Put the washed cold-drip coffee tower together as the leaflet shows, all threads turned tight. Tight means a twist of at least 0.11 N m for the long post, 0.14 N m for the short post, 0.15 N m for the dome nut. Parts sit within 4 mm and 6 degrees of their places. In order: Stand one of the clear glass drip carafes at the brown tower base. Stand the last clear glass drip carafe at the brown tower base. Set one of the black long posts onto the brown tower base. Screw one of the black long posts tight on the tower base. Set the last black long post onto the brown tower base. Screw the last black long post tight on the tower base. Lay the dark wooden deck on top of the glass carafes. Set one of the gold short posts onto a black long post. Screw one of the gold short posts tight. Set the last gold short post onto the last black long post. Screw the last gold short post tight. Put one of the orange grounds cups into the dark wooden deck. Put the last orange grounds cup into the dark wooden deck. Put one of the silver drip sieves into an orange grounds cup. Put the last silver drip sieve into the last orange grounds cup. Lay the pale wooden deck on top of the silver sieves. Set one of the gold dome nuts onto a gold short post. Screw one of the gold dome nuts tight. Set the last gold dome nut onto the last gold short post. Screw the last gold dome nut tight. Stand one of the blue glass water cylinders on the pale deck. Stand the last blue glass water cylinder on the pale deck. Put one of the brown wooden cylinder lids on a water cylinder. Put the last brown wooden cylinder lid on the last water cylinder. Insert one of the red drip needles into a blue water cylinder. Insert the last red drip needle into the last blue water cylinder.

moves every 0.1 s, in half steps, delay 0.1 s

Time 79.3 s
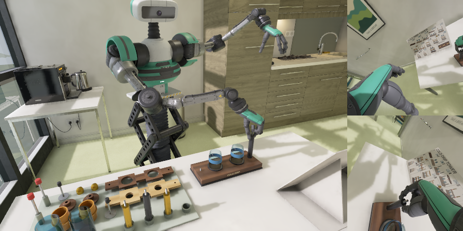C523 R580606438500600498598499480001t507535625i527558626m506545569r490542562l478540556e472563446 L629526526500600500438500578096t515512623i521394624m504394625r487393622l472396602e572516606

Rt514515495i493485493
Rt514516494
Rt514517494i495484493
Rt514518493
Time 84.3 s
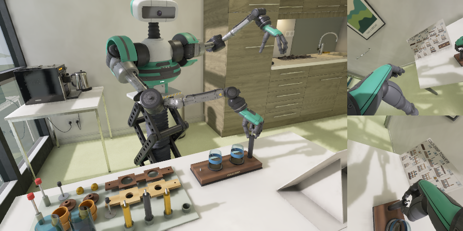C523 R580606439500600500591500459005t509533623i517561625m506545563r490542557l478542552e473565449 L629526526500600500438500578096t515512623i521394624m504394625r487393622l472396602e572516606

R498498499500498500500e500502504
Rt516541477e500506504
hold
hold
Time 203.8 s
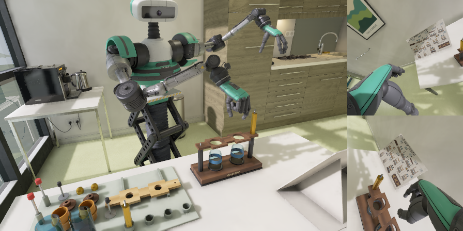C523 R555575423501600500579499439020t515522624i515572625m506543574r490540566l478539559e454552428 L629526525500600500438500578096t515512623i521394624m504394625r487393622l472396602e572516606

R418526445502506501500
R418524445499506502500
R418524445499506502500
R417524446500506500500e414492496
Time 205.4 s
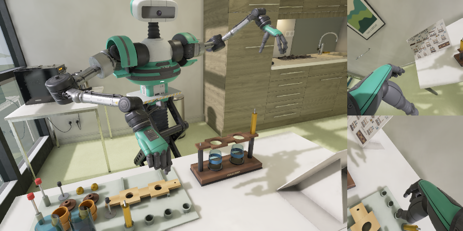C523 R482597375500600500568500427020t515522624i515572625m506543574r490540566l478539559e390541432 L629526526500600500438500578096t515512623i521394624m504394625r487393622l472396602e572516606

R428522451
R436518457500504500500
R446514464500504500500
R454512470499504502500
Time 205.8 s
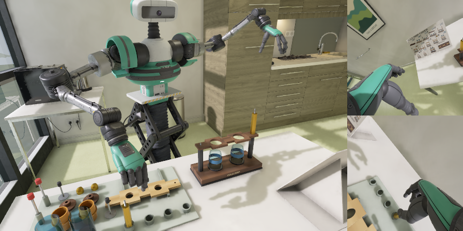C523 R466602364500600500565500424020t515522624i515572625m506543574r490540566l478539559e385536434 L629526526500600500438500578096t515512623i521394624m504394625r487393622l472396602e572516606

R466510478
R474506484
R485504489
R494502495
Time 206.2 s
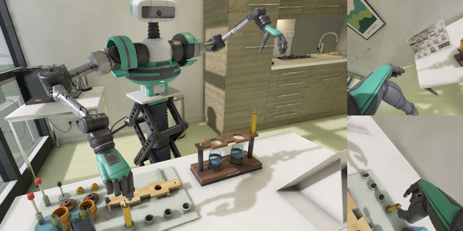C523 R458604359500600500564500423020t515522624i515572625m506543574r490540566l478539559e383535435 L629526526500600500438500578096t515512623i521394624m504394625r487393622l472396602e572516606

hold
hold
R500506500500498500500
R500512500500494500500
R498520499500494500500
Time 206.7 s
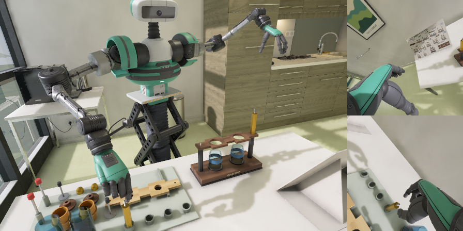C523 R457605358499600500565500424020t515522624i515572625m506543574r490540566l478539559e384535435 L629526526500600500438500578096t515512623i521394624m504394625r487393622l472396602e572516606

R498526499500496500500
R500532500
R500534500
R500530500
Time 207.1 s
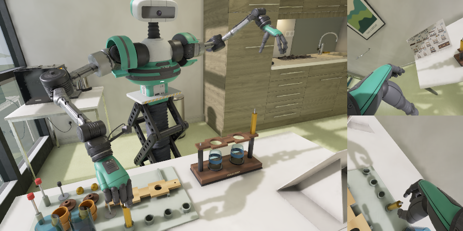C523 R457610358499600500567501426020t515522624i515572625m506543574r490540566l478539559e385538434 L629526526500600500438500578096t515512623i521394624m504394625r487393622l472396602e572516606

R500526500
R500520500
R500514500
hold
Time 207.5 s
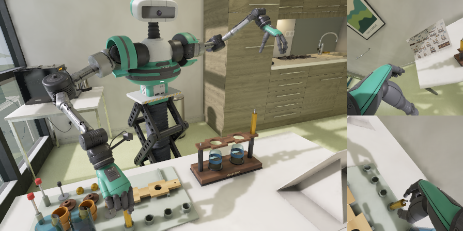C523 R457616358499600500567501426020t515522624i515572625m506543574r490540566l478539559e386541434 L629526526500600500438500578096t515512623i521394624m504394625r487393622l472396602e572516606

hold
hold
Rt500506500i499495500
Rt500511500i500489500
Rt500512500i500488500
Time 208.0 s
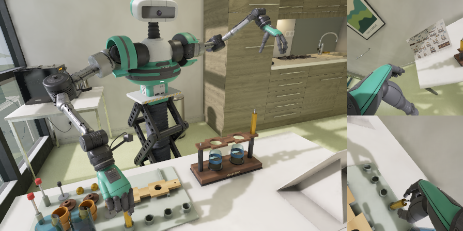C523 R457617358499600500567501426019t515523624i515571625m506543574r490540566l478539559e386541434 L629526526500600500438500578096t515512623i521394624m504394625r487393622l472396602e572516606

Rt500502500i500497500
Rt501507498i501493498m500500499r500500499l501501499
Rt502515495i503486495m500500497r500500497l501500497
Rt502520493i503482493l501500497
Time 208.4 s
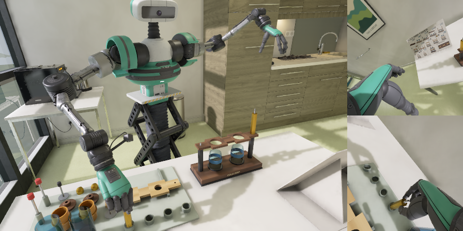C523 R457617358499600500567501426009t515530625i515564626m506543574r490540566l479539559e386541434 L629526526500600500438500578096t515512623i521394624m504394625r487393622l472396602e572516606

Ri503482493m500500497r500500497l501500497
Rt502520493i503480493m500500497r500500497l501500497
Rm500500497
Rm500500497r500500497l500500498
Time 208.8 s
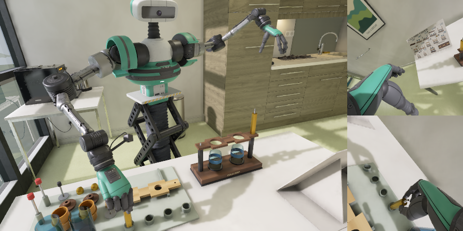C523 R457617358499600500567501426006t515532624i516563625m506543570r490540562l479539555e386541434 L629526526500600500438500578096t515512623i521394624m504394625r487393622l472396602e572516606

hold
Rm500500497r500501497l500501498
R499490502
R499474502m500500497r500501498
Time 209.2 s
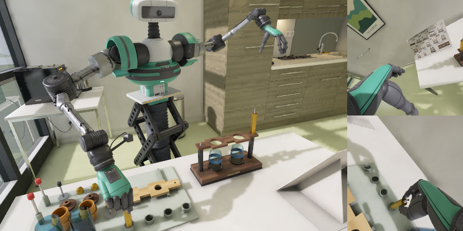C523 R457617358499600500567501426006t515532624i516563625m506544566r490540558l479540553e386541434 L629526526500600500438500578096t515512623i521394624m504394625r487393622l472396602e572516606

R503454503m500501498r500501498l500501499
R509440509
R523438522500498500500
R543442540500496500500m500501499r500502499l500501499
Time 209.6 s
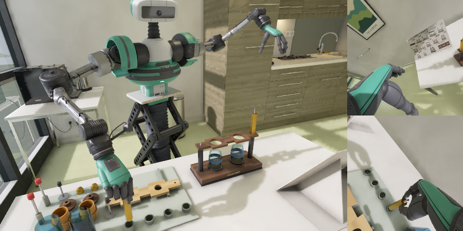C523 R458607360499600500567500426007t515532624i516563625m506544564r490541557l478541551e384537435 L629526526500600500438500578096t515512623i521394624m504394625r487393622l472396602e572516606

R560450556500494500500
R566456563500494500500
R568460567501494498500e508498493
R570460568501494498500
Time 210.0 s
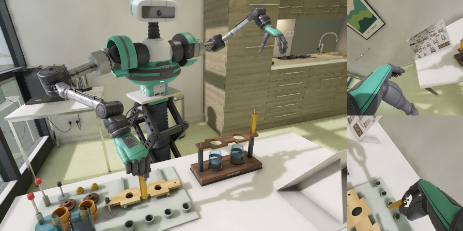C523 R471596372499600499570500429007t515532624i516563625m506545563r490543556l478542551e383534435 L629526526500600500438500578096t515512623i521394624m504394625r487393622l472396602e572516606

R570460568502492501500
R570460568502492501500
R568460567500494500500
R568460567500494500500
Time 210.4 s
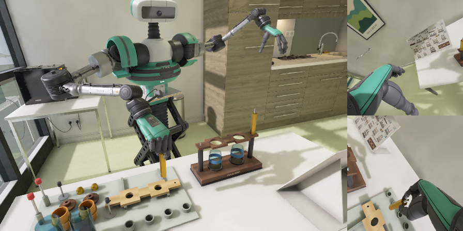C523 R487588386499600500574500432007t515532624i516563625m506545563r490543556l478542551e388537432 L629526526500600500438500578096t515512623i521394624m504394625r487393622l472396602e572516606

R568460567500494500500
R571460566500494500500
R569460565500494500500
R566462563503492499500e564520481
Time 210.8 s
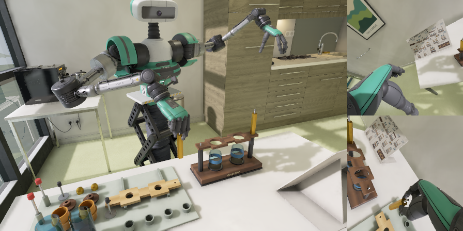C523 R502579401500600499576500435007t515532624i516563625m506545563r490543556l478542551e398544428 L629526526500600500438500578096t515512623i521394624m504394625r487393622l472396602e572516606

R559464558e563514483
R554468551500496500500e561512486
R544474544500496500500
R536478536500496500500
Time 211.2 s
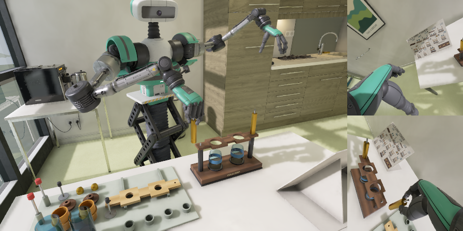C523 R515572413500600500579500439007t515532624i516563625m506545563r490543556l478542551e412548424 L629526526500600500438500578096t515512623i521394624m504394625r487393622l472396602e572516606

R528484526500496500500
R520488518
R512492512
hold
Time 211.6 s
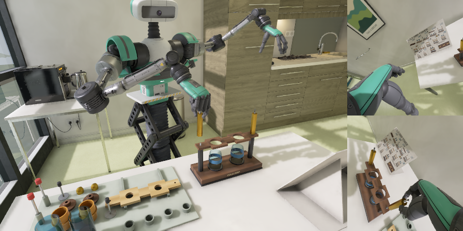C523 R521569418500600500580500440007t515532624i516563625m506545563r490543556l478542551e420549423 L629526526500600500438500578096t515512623i521394624m504394625r487393622l472396602e572515606

hold
hold
R498502499498500499500t503519494r499500500
R497506501497500497500
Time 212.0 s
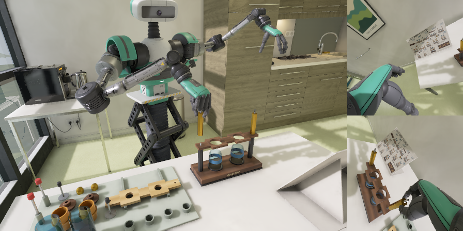C523 R521568419500600500580500440007t515532624i516563625m506545563r490543556l478542551e421549423 L629526526500600500438500578096t515512623i521394624m504394625r487393622l472396602e572515606

R497508501495500496500
R497510501
R500510500
R500510500
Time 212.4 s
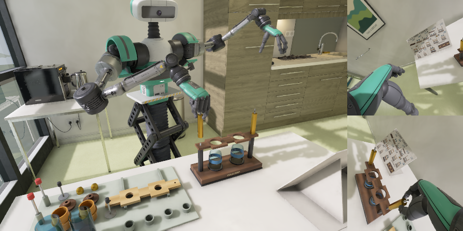C523 R521571419502600497580497440007t516532624i516563625m506545563r490543556l478542551e419550423 L629526526500600500438500578096t515512623i521394624m504394625r487393622l472396602e572515606

R500510500
R500510500
R500510500
R499510502
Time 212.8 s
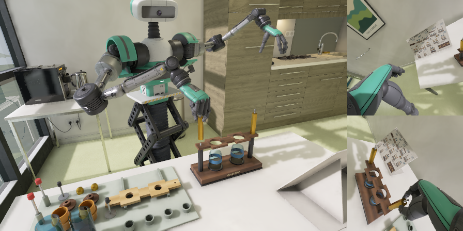C523 R521573418502600497580497440007t516532624i516563625m506545563r490543556l478542551e419551424 L629526526500600500438500578096t515512623i521394624m504394625r487393622l472396602e572515606

R499510502
R500510500
R500512500
R500512500
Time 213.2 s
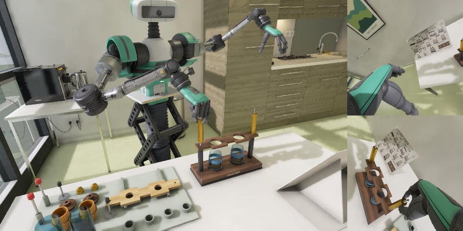C523 R521576419502600497580497440007t516532624i516563625m506545563r490543556l478542551e418552424 L629526526500600500438500578096t515512623i521394624m504394625r487393622l472396602e572515606

R498510499
R498508499
R500510500
R500510500
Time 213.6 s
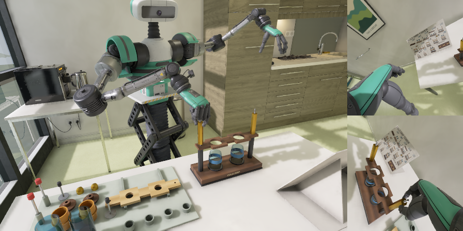C523 R521578418502600497580497440007t516532624i516563625m506545563r490543556l478542551e417553425 L629526526500600500438500578096t515512623i521394624m504394625r487393622l472396602e572515606

R500508500
R500504500
hold
hold
Ri503482494
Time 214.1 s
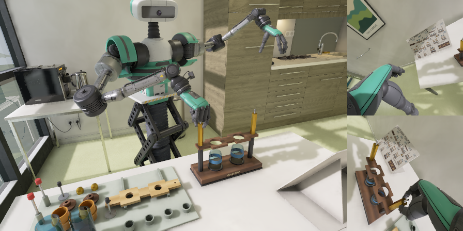C523 R521579418502600497580497440007t516532624i516563625m506545563r490543556l478542551e417553425 L629526526500600500438500578096t515512623i521394624m504394625r487393622l472396602e572515606

Rt501506498i501494498m500500501r500500501l500500501
Rt500495500i500505500m500500502r500499502l500499502
Rt497495500i501504500m500500503r500499503
Rt493498500i507502500m500500503l501499502
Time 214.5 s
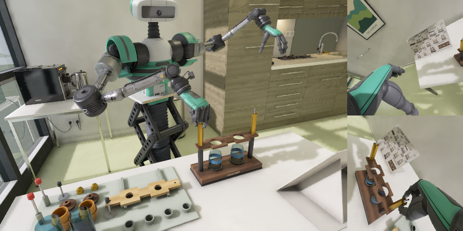C523 R521580418502600497580497440010t516530624i517565625m506545564r490542557l478541552e417553425 L629526526500600500438500578096t515512623i521394624m504394625r487393622l472396602e572515606

Rt488503500i511497500r500500502
Rt487506500i512494500m500500502l501500501
Rt493508500i507493500r500500501l500500501
Rt502511499i499490498m500500502r500500501
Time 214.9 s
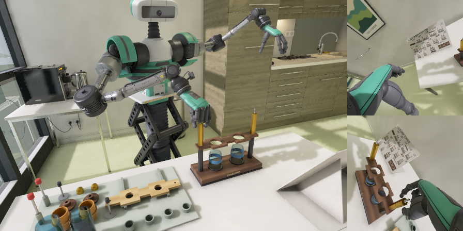C523 R521580418502600497580497440007t503532624i529563626m506545567r490542560l478541554e417553425 L629526526500600500438500578096t515512623i521394624m504394625r487393622l472396602e572515606

Rt511515498i493485496r500500501l500500501
Rt513516497i491483494r500500501
Rt514510498i493487495
Rt515511498l501500501
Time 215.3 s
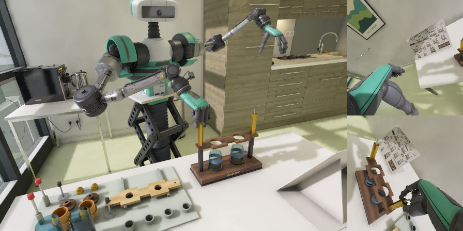C523 R521580419502600497580497440000t504537624i527558626m506545569r490542561l478541555e417553425 L629526526500600500438500578096t515512623i521394624m504394625r487393622l472396602e572515606

Rt515512496i495486494r500500501
Rt514514495i494485493
Rt513515494m500500501
Rt512517494i494483493
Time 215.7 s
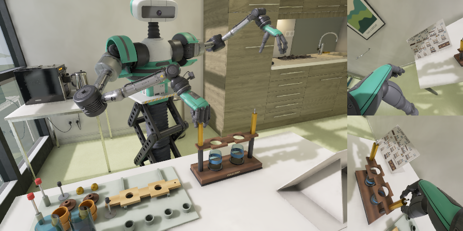C523 R521580418502600497580497440005t510534625i524561626m506545569r490542562l479541555e417553425 L629526525500600500438500578096t515512623i521394624m504394625r487393622l472396602e572515606

Rt511518493
Rt510519493
hold
Rt501499500i498502500
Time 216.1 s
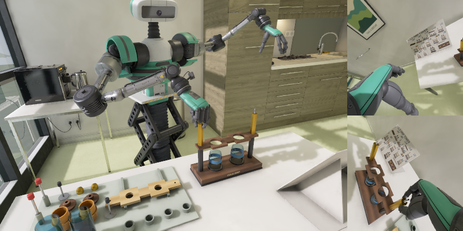C523 R521580418502600497580497440007t517532625i517563626m506545570r490542562l479541556e417553425 L629526525500600500438500578096t515512623i521394624m504394625r487393622l472396602e572515606

Rt500496500i498505500
Ri499504500
Rt495498499i505502499
Rt489501500i511499500
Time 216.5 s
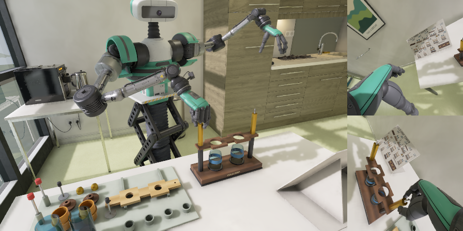C523 R521580419502600497580497440013t517528625i515567626m506545570r490542562l479541556e417553425 L629526526500600500438500578096t515512623i521394624m504394625r487393622l472396602e572515606

Rt485505500i514495500
Rt488507500i510493500
Rt498510499i503491499
Rt508514498i495487497
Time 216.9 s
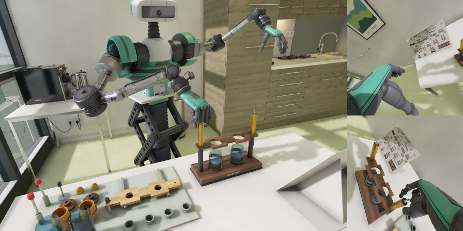C523 R521580418502600497580497440005t502533625i530561626m506545570r490542562l479541556e417553425 L629526526500600500438500578096t515512623i521394624m504394625r487393622l472396602e572515606

Rt513516497i492483495
Rt515510498i493486495
Rt514511498
Rt514511497i493487494
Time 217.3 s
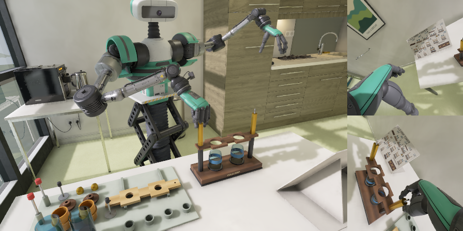C523 R521580418502600497580497440000t505536625i528558626m506545570r490542562l479541556e417553425 L629526526500600500438500578096t515512623i521394624m504394625r487393622l472396602e572515606

Rt514513496
Rt514515495i493485493
Rt514516494
Rt513518493i496483493
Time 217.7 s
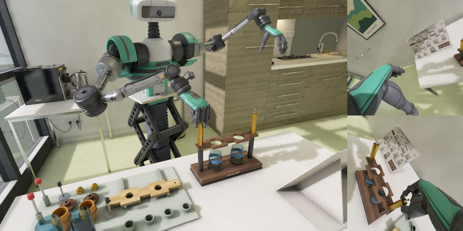C523 R521580418502600497580497440005t510533625i522562626m506545570r490542562l479541556e417553425 L629526526500600500438500578096t515512623i521394624m504394625r487393622l472396602e572515606

hold
Ri498481493
Rt502500499i496500499
Rt501497499i497503499
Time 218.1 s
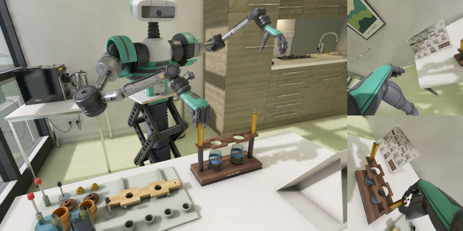C523 R521580418502600497580497440007t517532625i516563626m506545570r490542562l479541556e417553425 L629526525500600500438500578096t515512623i521394624m504394625r487393622l472396602e572515606

Rt500496500i500504500
Rt497497500i503503500
Rt491499500i509500500
Rt486504500i513496500
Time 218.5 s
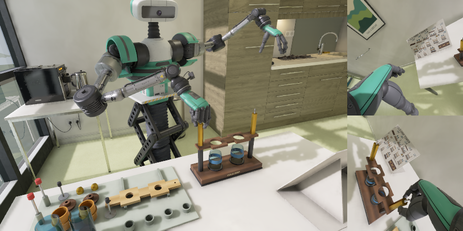C523 R521580419502600497580497440013t516528625i517567626m506545570r490542562l479541556e417553425 L629526526500600500438500578096t515512623i521394624m504394625r487393622l472396602e572515606

Rt486507500i512494500
Rt493509500i506492500
Rt504512499i498489498
Rt512516497i493484495
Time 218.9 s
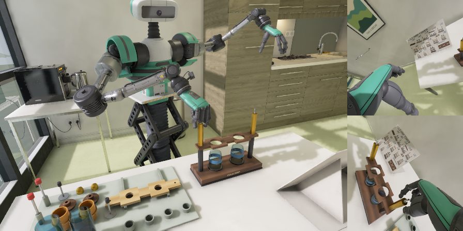C523 R521580418502600497580497440002t502535625i530560626m506545570r490542562l479541556e417553425 L629526526500600500438500578096t515512623i521394624m504394625r487393622l472396602e572515606

Rt513516496i492483494
Rt515510498i493487495
Rt515510497
Rt515511497i493486494
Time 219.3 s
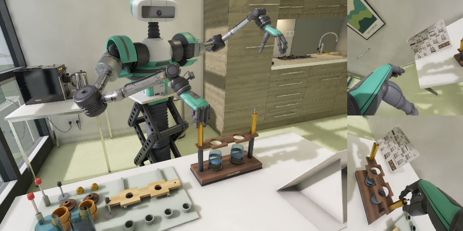C523 R521580418502600497580497440000t505537625i527558626m506545570r490542562l479541556e417553425 L629526526500600500438500578096t515512623i521394624m504394625r487393622l472396602e572515606

Rt514514495
Rt514516494i494484493
Rt513517493
R499500502t512518493i495483493
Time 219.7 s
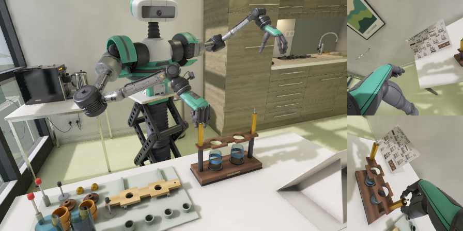C523 R521580418502600497580497440005t510533625i523561626m506545570r490542562l479541556e417553425 L629526525500600500438500578096t515512623i521394624m504394625r487393622l472396602e572515606

hold
Rt509520493
Rt503498499i498502499
Rt501495499i498505499
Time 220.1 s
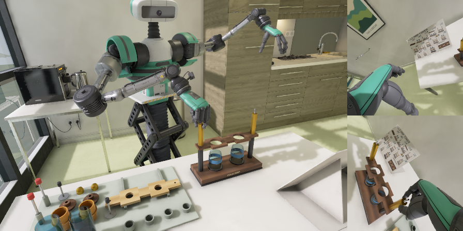C523 R521580418502600497580497440007t517532625i516563626m506545570r490542562l479541556e417553425 L629526525500600500438500578096t515512623i521394624m504394625r487393622l472396602e572515606

Rt499496500i500504500
Rt494498500i506502500
Rt488502500i512498500
Rt485506500i513494500
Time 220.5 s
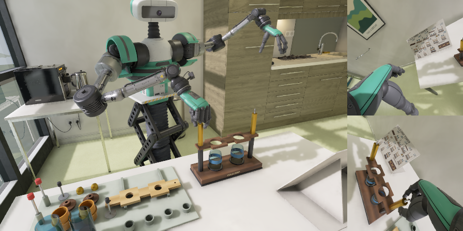C523 R521580419502600497580497440013t514528624i519567626m506545570r490542562l479541556e417553425 L629526526500600500438500578096t515512623i521394624m504394625r487393622l472396602e572515606

Rt490508500i509493500
Rt500511500i501490499
Rt509515498i494485496
Rt513516497i491483494
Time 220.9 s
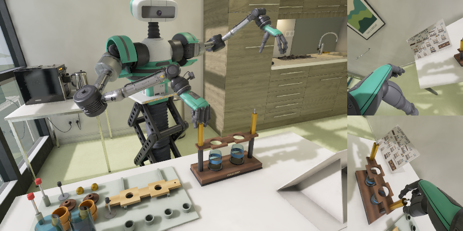C523 R521580419502600497580497440000t503537625i529558625m506545570r490542562l479541556e417553425 L629526526500600500438500578096t515512623i521394624m504394625r487393622l472396602e572515606

Rt515510498i493487495
Rt515510498
Rt515512496i495486494
Ri494486493
